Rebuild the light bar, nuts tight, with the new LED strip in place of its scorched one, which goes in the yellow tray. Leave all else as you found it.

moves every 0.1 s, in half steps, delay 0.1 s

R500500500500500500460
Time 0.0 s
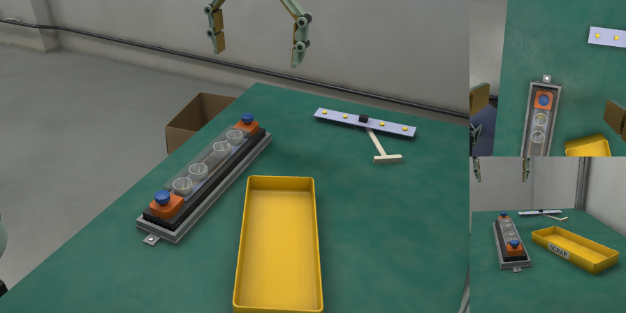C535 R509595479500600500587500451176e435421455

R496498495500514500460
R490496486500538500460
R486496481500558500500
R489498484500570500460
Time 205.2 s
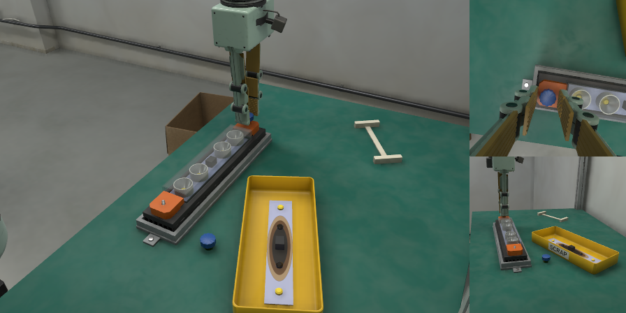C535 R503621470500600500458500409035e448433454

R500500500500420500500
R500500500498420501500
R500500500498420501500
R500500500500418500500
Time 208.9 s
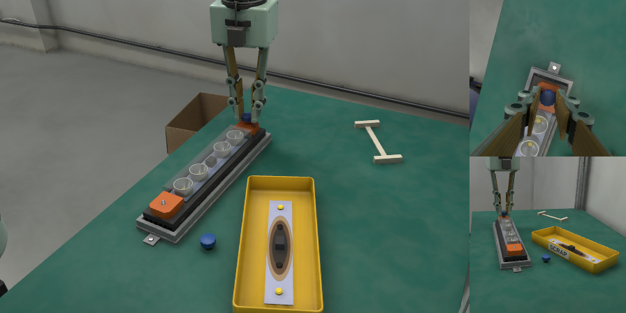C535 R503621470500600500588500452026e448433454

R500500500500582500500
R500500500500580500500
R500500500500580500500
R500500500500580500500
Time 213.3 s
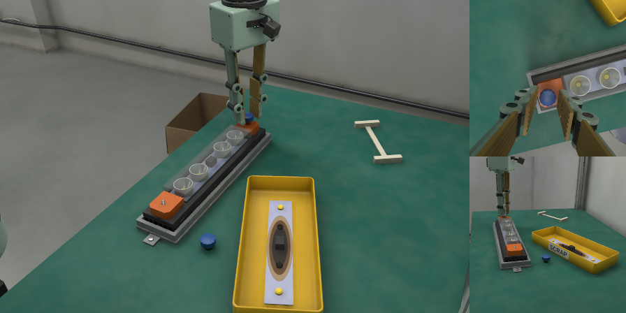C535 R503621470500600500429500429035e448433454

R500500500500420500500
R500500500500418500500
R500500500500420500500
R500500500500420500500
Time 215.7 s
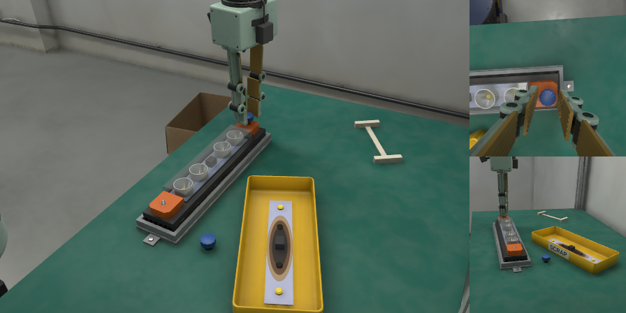C535 R503621470500600500567500574035e448433454

hold
hold
R500500500500510500500
R500500500500540500494
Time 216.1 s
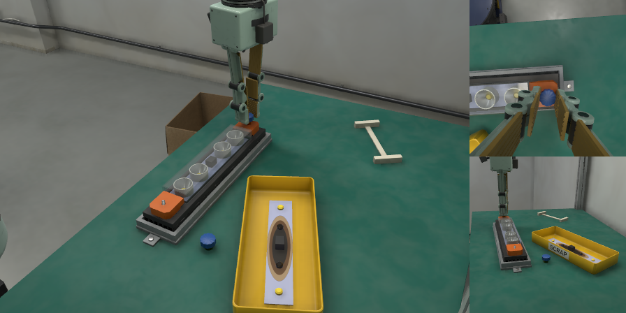C535 R503621470500600500568500573025e448433454

R500500500500568500500
R500500500500580500500
R500500500500582500500
R500500500500580500500
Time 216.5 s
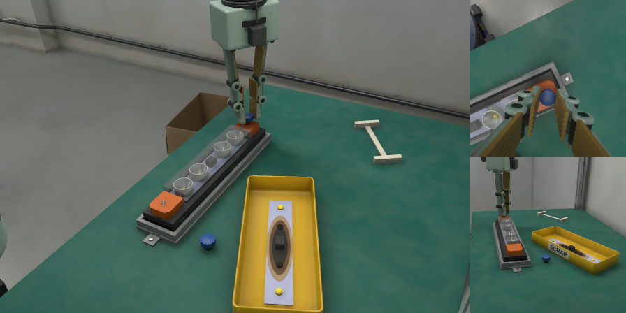C535 R503621470500600500592500538025e448433454

R500500500500580500500
R500500500500580500500
R500500500500580500500
R500500500500582500500
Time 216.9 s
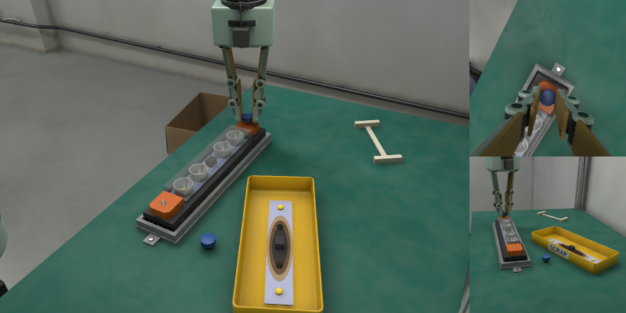C535 R503621470500600500595500470025e448433454

R500500500500582500500
R500500500500580500500
R500500500500580500500
R500500500500580500500
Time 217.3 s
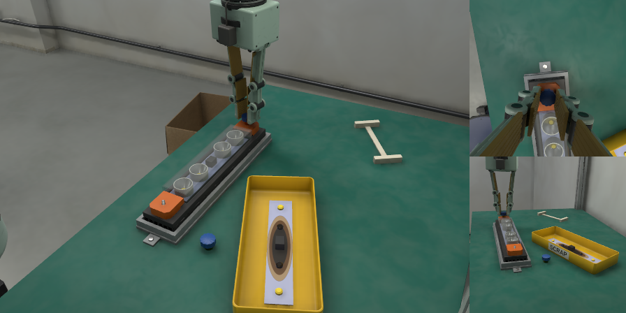C535 R503622470500600500560500420025e448433454

R500500500500580500500
R500500500500580500500
R500500500500580500500
R500500500500580500500
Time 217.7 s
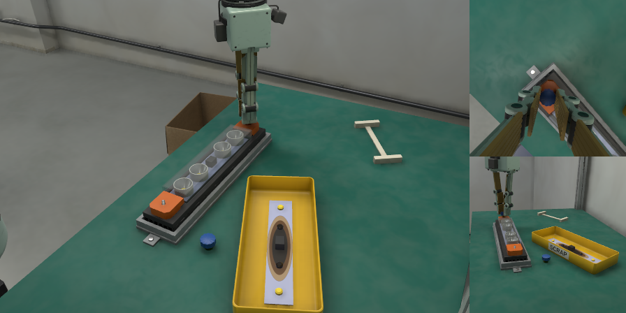C535 R503622470500600500503500400025e448433454

R500500500500580500500
R500500500500582500500
R500500500500582500500
R500500500500580500500
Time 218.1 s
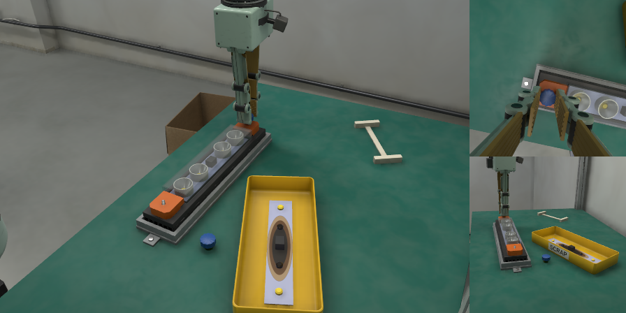C535 R503622470500600500444500417025e448433454

R500500500500580500500
R500500500500580500500
R500500500500580500500
R500500500500580500500
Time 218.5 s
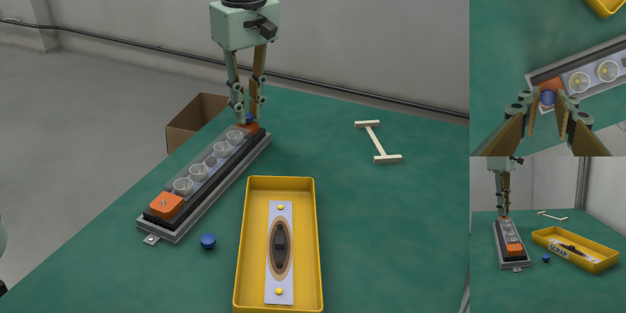C535 R503622470500600500410500457025e448433454

R500500500500580500500
R500500500500582500500
R500500500500582500500
R500500500500580500500
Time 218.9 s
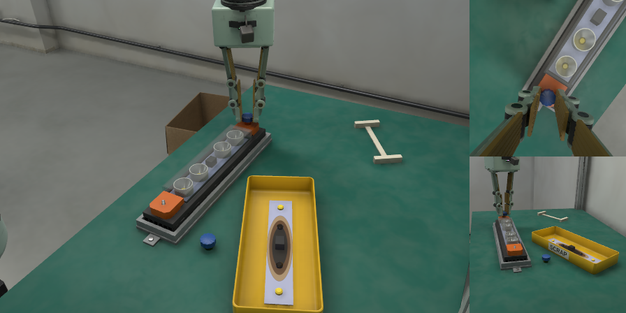C535 R503622470500600500403500526025e448433454

R500500500500580500500
R500500500500580500500
R500500500500578500500
R500500500500552500500
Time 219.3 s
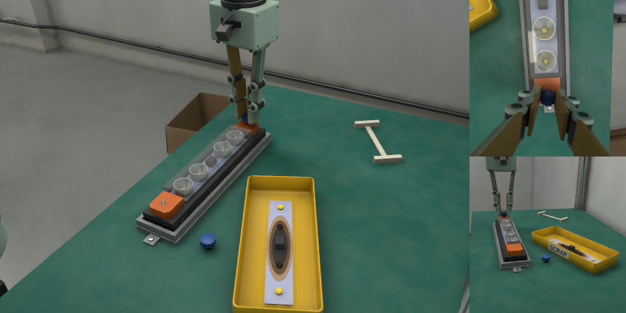C535 R503622470500600500436500577025e448433454

R500500500500520500500
hold
hold
R500500500500500500510
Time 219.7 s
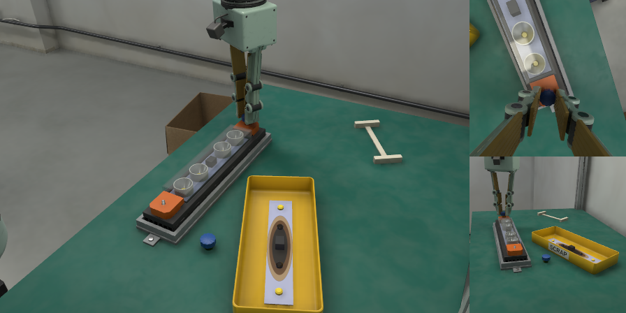C535 R503622470500600500449500586025e448433454

hold
hold
hold
R500500500500486500500
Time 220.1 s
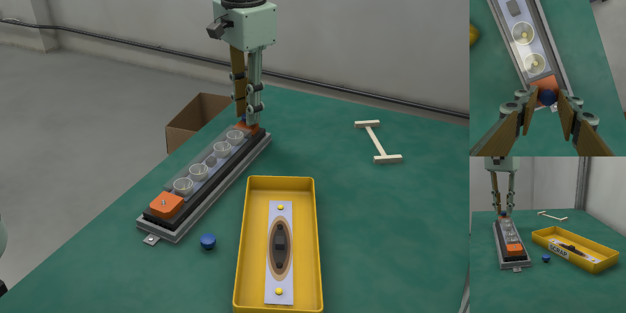C535 R503622470500600500449500586035e448433454

R500500500500456500500
R500500500500430500500
R500500500500420500500
R500500500500418500500
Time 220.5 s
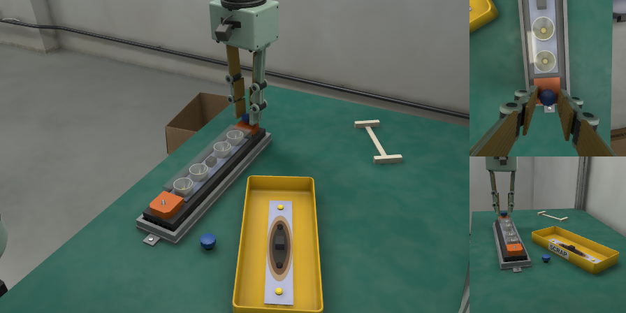C535 R503622470500600500416500555035e448433454

R500500500500420500500
R500500500500420500500
R500500500500420500500
R500500500500420500500
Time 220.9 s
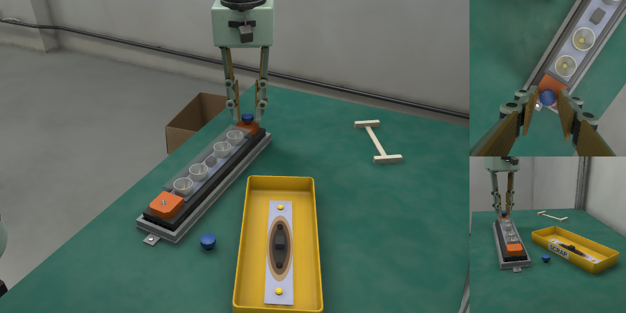C535 R503622470500600500400500503035e448433454

R500500500500420500500
R500500500500420500500
R500500500500420500500
R500500500500418500500
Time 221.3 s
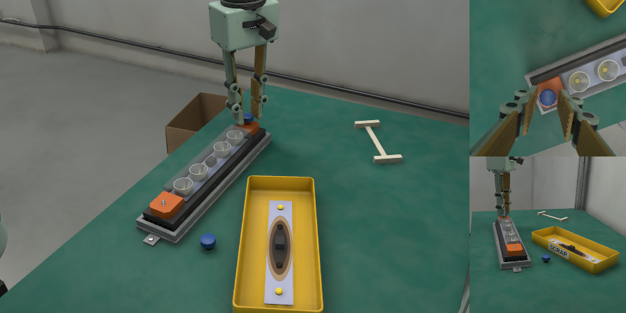C535 R502622470500600500421501439035e448433454

R500500500500418500500
R500500500500420500500
R500500500498420501500
R500500500498420501500
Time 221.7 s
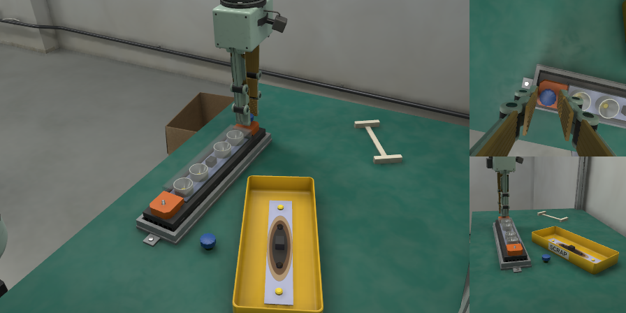C535 R503622470500600500472500404035e448433454

R500500500500420500500
R500500500500420500500
R500500500500420500500
R500500500500420500500
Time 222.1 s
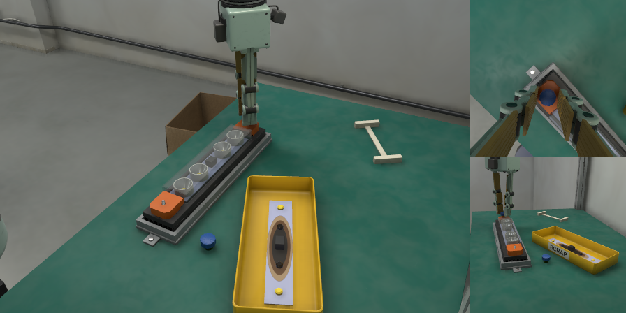C535 R502622470500600500525500403035e448433454

R501500498500420500500
R500500500500420500500
R500500500500420500500
R500500500500420500500
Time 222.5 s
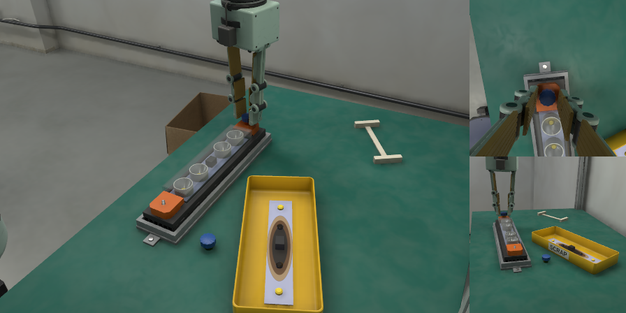C535 R503622470500600500581500442035e448433454

R500500500500420500500
R500500500500420500500
R500500500500420500500
R500500500500420500500
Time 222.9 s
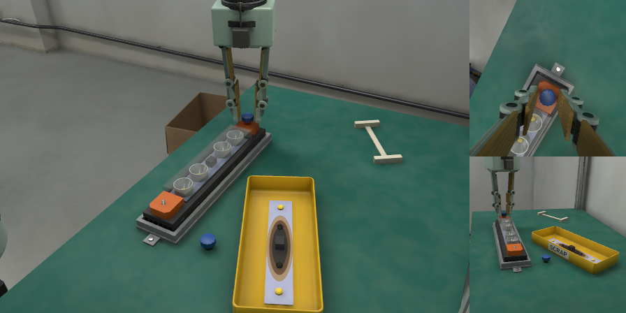C535 R503622470500600500600500499035e448433454

R500500500500420500500
R500500500500418500500
R500500500500420500500
R500500500500420500500
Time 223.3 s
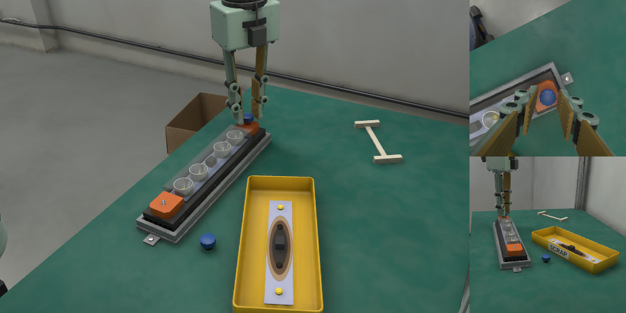C535 R503622470500600500582500557035e448433454

R500500500500420500500
R500500500500420500500
R500500500500420500500
R500500500500424500500
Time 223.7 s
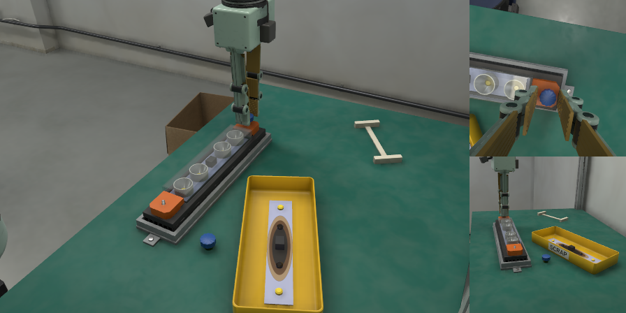C535 R503622470500600500534500594035e448433454

R500500500500450500500
R500500500500482500500
hold
R500500500500502500483
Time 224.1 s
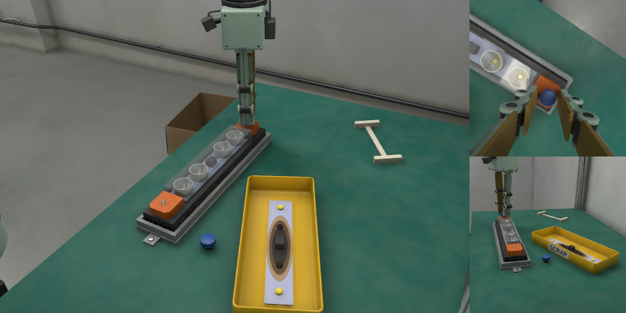C535 R503622470500600500511500599035e448433454

hold
hold
hold
hold
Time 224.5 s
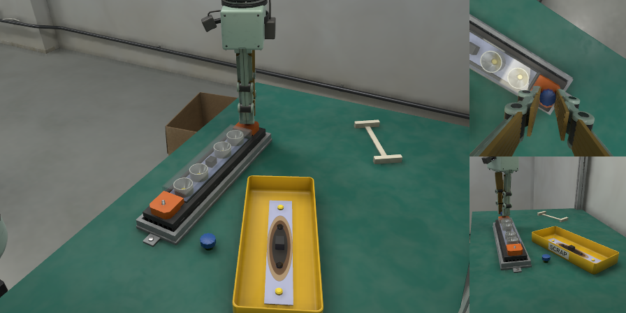C535 R503622470500600500512500599025e448433454

hold
R500500500500504500490
R500500500500530500500
R500500500500562500500
R500500500500578500500
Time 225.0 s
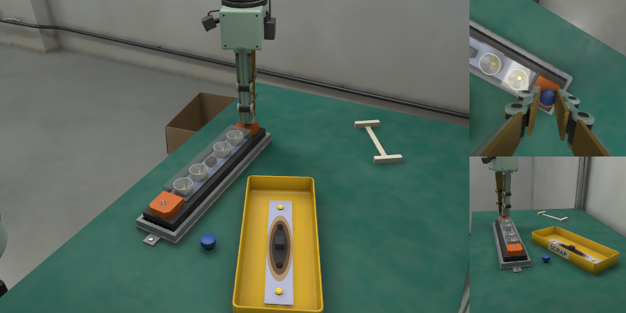C535 R503622470500600500528500596025e448434454

R500500500500580500500
R500500500500580500500
R500500500500580500500
R500500500500580500500
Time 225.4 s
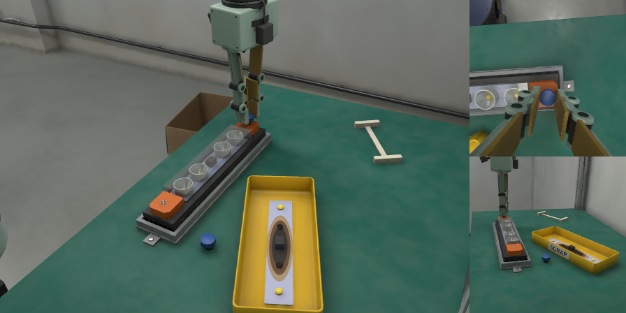C535 R503622470500600500573500568025e448434454

R500500500500580500500
R500500500500582500500
R500500500500582500500
R500500500500580500500
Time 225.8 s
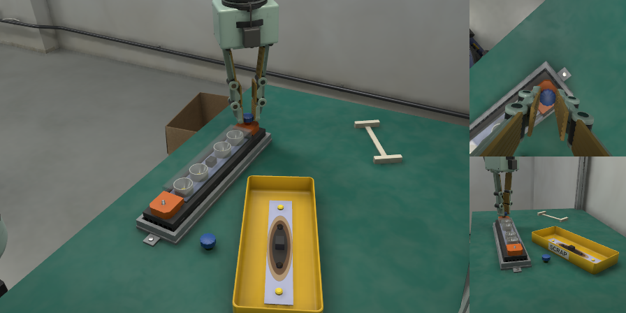C535 R503622470500600500600500505025e448434454

R500500500500580500500
R500500500500580500500
R500500500500580500500
R500500500500580500500
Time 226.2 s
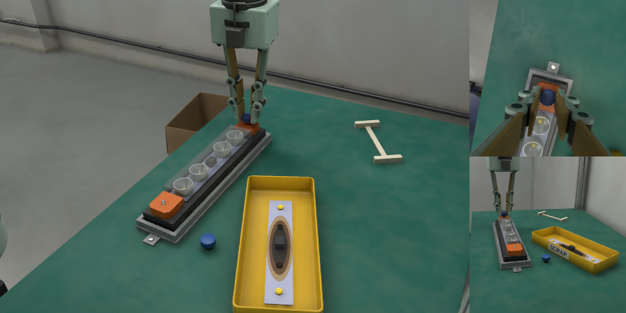C535 R503622470500600500584500446025e448433454

R500500500500580500500
R500500500500580500500
R500500500500580500500
R500500500500580500500
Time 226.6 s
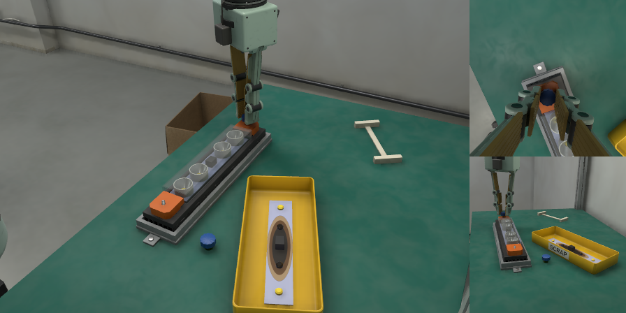C535 R503622470500600500538500407025e448433454

R500500500500580500500
R500500500500582500500
R500500500500582500500
R500500500500580500500
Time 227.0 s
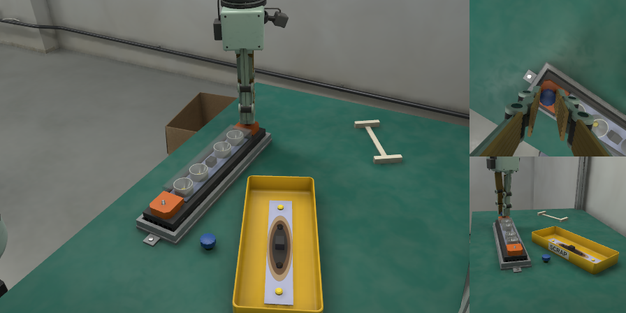C535 R502622470500600500484500401025e448433454

R500500500500580500500
R500500500500580500500
R500500500500580500500
R500500500500580500500
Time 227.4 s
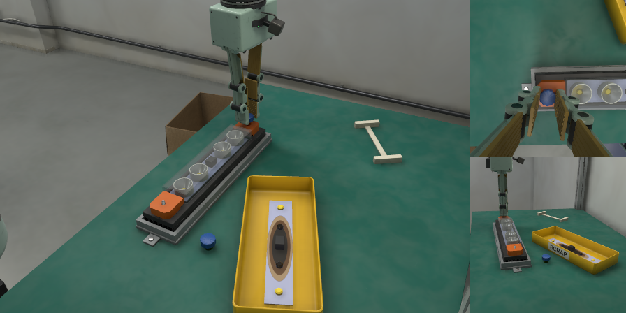C535 R502622470500600500430500428025e448433454

R500500500500580500500
R500500500500582500500
R500500500500582500500
R500500500500580500500
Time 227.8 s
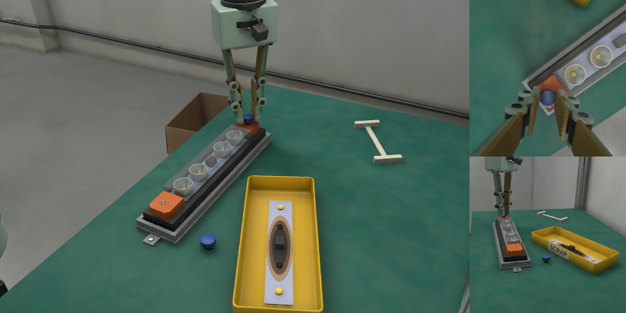C535 R503622470500600500401500490025e448433454

R500500500502582499500
R500500500502582499500
R500500500500578500500
R500500500500568500500
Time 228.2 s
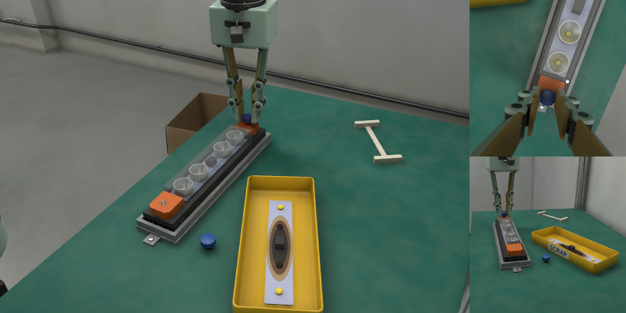C535 R503622470500600500411500547026e448433454

R500500500500552500500
R500500500500534500500
hold
hold
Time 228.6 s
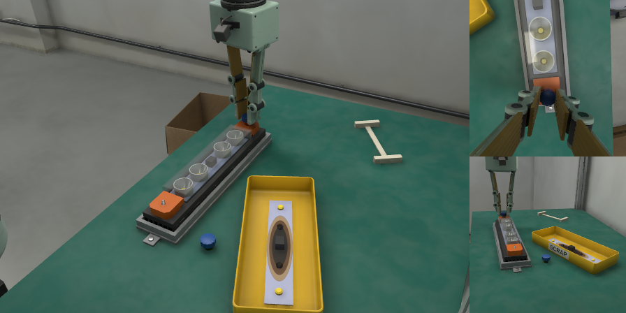C535 R503622470500600500431500572025e448433454

hold
R500500500500504500517
hold
hold
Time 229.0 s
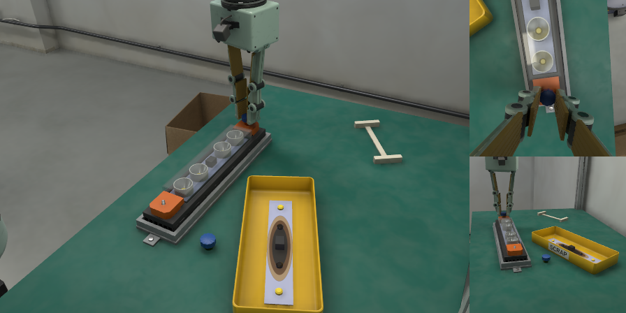C535 R503622470500600500431500573034e448434454

hold
hold
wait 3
R500486500
R498470494500498500500
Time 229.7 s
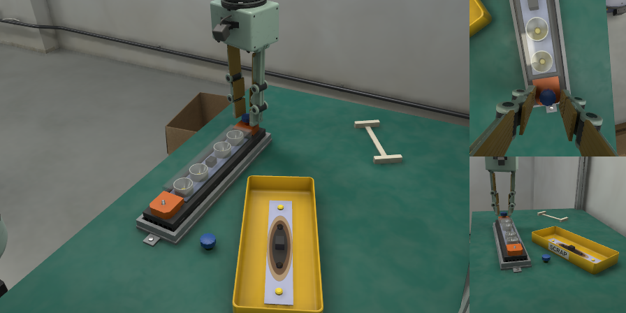C535 R503622470500600500432500573042e448433454

R492454471500490500500
R489448443500478500500
R481458422500460500500
R479476415501444502500
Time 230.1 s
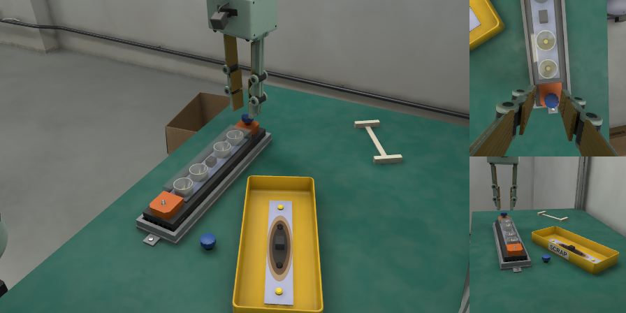C535 R501612461501600500423501564042e441424446

R481492416499434502500
R482496420498432501500
R481498422498432501500
R481498422496434501500
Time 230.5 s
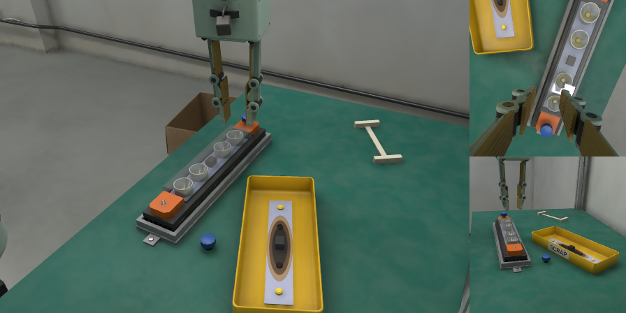C535 R497609445501600501404501527042e439422436

R482500426496436501500
R482500426496434501500
R483500424496434501500
R482500426498436501500
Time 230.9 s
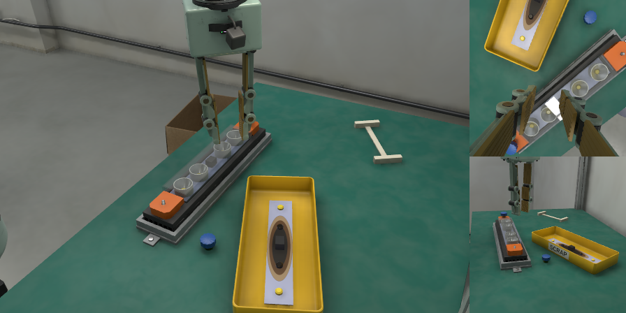C535 R492609427501600501405501470042e437419423

R482502426498436501500
R482506426496434501500
R482508426496434501500
R482512426496436501500
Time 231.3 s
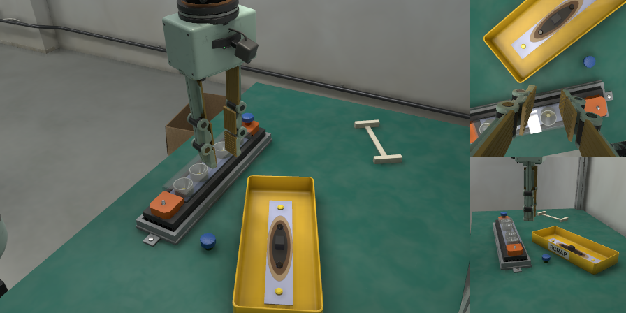C535 R488610411501600501431501428042e437419412

R481520424496436501500
R481528424498436501500
R485540429498444501500
R487554444496460501500
